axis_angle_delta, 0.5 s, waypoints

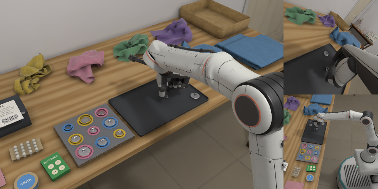R 620 -327 803, -1 1 -100, 17 -99 -1, 2, tips 25 49 155, 25 84 157, 9 62 105, -14 57 94, -30 56 84. Camera 138 383 1529, 50 -57 -65, -74 -67 2

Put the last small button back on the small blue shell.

position: 0.0 0.0 -1.5; rotation: -0.82 -0.58 0.00 0.1; gripper: 0.3; thumb: 0.0 0.0 0.0; index: 0.0 -0.1 0.0; middle: 0.0 0.0 0.0; ring: 0.0 0.0 0.0; little: 0.0 0.0 0.0
